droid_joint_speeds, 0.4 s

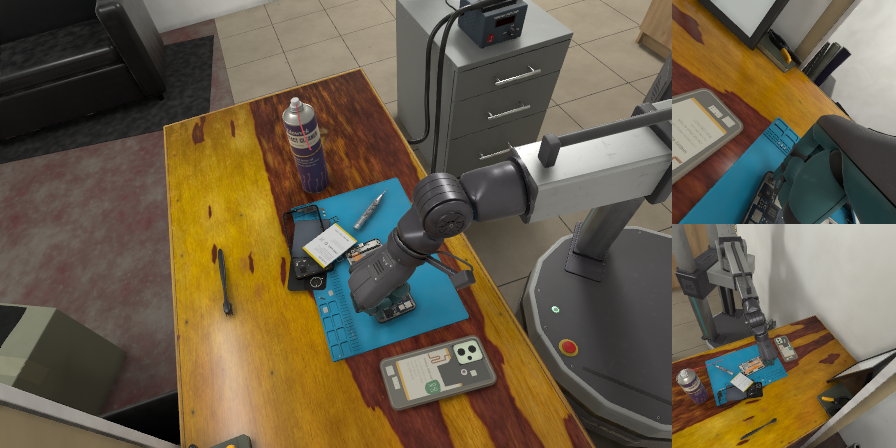R joints 53 86 142 11 -51 -18, 514 -556 23, 0 1 -100, 78 -63 -1, 0, tips 21 45 80, 18 50 119, 6 36 86, -9 31 78, -19 32 71. Torso joints 530. Camera 762 -408 665, -47 -38 -80, -47 87 -13

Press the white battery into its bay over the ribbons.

[0.00, 0.10, -0.003, -0.02, -0.10, 0.03, 1.00, 0.000, 0.000, 0.000, 0.000, 0.000, 0.000, 0.000, 0.000, 0.000, 0.000, 0.000, 0.000, 0.000, 0.000, 0.000, 0.000]
